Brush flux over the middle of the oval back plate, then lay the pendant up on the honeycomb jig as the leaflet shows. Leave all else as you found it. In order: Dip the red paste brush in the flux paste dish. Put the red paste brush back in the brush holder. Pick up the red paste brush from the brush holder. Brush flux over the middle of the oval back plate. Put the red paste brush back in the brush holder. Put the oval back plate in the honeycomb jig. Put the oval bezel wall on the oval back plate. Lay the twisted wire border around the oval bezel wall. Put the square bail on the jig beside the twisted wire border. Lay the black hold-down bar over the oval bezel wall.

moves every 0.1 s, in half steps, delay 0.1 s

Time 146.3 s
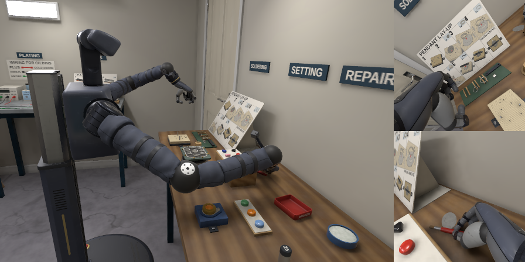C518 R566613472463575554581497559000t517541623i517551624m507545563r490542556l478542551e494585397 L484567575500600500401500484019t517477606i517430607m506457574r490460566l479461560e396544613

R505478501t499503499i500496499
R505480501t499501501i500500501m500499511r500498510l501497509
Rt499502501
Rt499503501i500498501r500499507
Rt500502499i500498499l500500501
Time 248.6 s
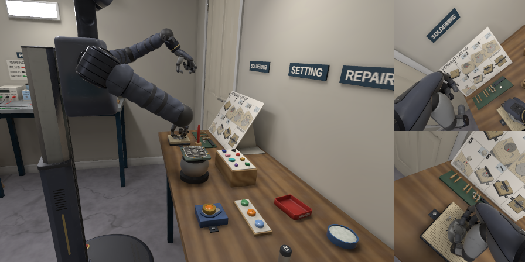C518 R476612554487599504591511541015t518526607i518566608m507544564r490542558l478541552e485556464 L484525575500600500401500484019t517477606i517430607m506457574r490460566l479461560e396502613

Rm500500506
Rm500500506l500500503
Rm500500505r500500502l501499504
Rr500500502l501498503
Rm500500502r500500502l501499503
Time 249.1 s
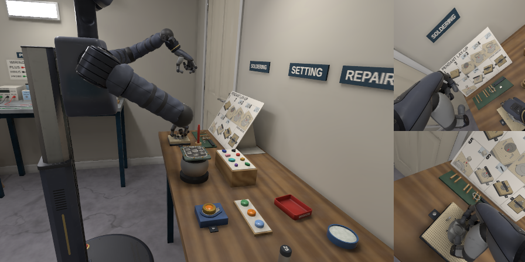C518 R476612554487599504591511541016t517525607i517568608m507544572r490541563l479540557e485556464 L484525575500600500401500484019t517477606i517430607m506457574r490460566l479461560e396502613

Rr500500502
R500496500m500500501r500500502l500500501
R502482499r500500502
R507466500t500497500i500503500
R534470506498504497500
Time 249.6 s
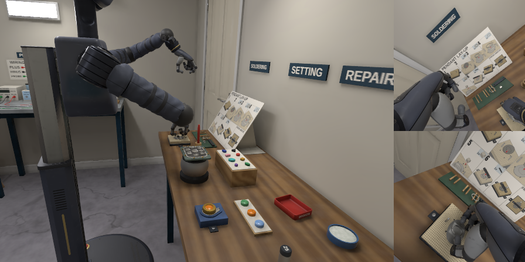C518 R477608554487599504591511541017t517524607i517569608m507544574r490540566l478539559e486555464 L484525575500600500401500484019t517477606i517430607m506457574r490460566l479461560e396502613

R565484512498508492500
R593492519497512490500e507472516
R609492523496514489500
R608492522496514489500
R596494517497512490500
